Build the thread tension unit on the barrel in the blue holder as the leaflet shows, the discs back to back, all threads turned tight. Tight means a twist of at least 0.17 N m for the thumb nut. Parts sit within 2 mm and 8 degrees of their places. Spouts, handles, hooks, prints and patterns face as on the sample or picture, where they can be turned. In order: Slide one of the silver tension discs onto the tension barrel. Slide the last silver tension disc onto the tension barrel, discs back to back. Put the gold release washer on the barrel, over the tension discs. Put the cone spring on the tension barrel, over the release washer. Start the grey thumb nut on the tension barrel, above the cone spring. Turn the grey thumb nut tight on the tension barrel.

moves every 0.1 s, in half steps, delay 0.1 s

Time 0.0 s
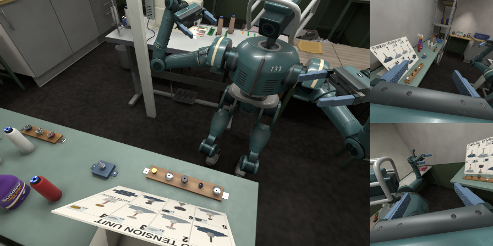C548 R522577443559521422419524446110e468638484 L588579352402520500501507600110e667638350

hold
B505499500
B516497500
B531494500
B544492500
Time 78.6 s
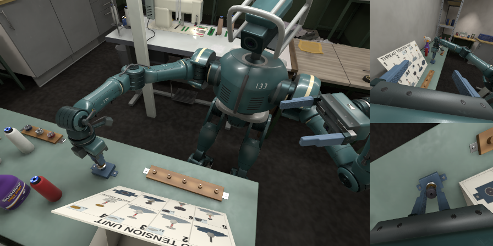C548 R427652336499600501587501451025e453609405 L564579322402520500501507600110e643638320

R500500500500596500500
R500500500500604500500
R499500502502604501500
R499500502502606501500
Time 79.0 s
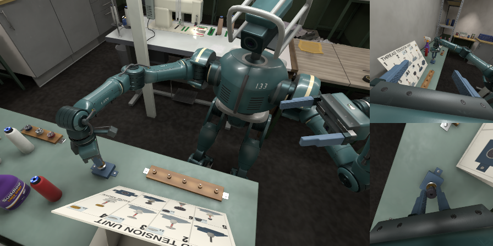C548 R427652336500600500536500407025e453609406 L564579322402520500501507600110e643638320

R499500502502608501500
R499500502502606501500
R499500502503606499500
R499500502503606499500
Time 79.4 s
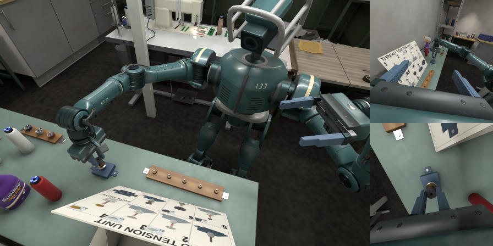C548 R427652336499600500467500406025e452609406 L564579322402520500501507600110e643638320

R499500502502606501500
R501500503503606499500
R501498503503608499500
R501498503503606499500
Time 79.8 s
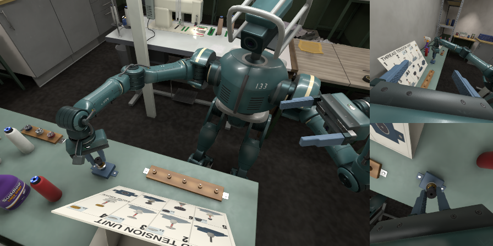C548 R427652336499600500405499468025e452609406 L564579322402520500501507600110e643638320

R501498503503604499500
R501498503503606499500
R501498503503608499500
R501498503503606499500
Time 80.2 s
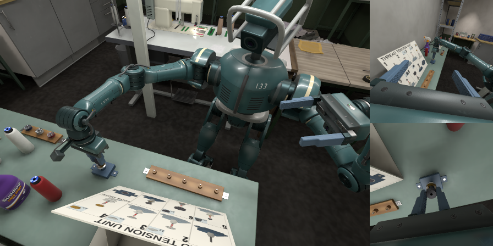C548 R427652336499600500407499535025e452609406 L564579322402520500501507600110e643638320

R501498503501606498500
R501498503501606498500
R501498503503582499500
R502498501501540498500
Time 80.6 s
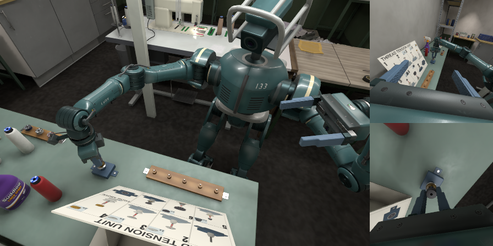C548 R427652336499600500468500595025e452609406 L564579322402520500501507600110e643638320

R502498501501510498500
hold
hold
R502498501501538498500
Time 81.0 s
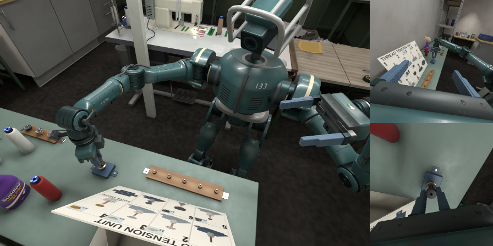C548 R427652336499600500477500597025e452609406 L564579322402520500501507600110e643638320

R502498501503576499500
R502498501503590499500
R502498501501592498500
R502498501501590498500e501492498
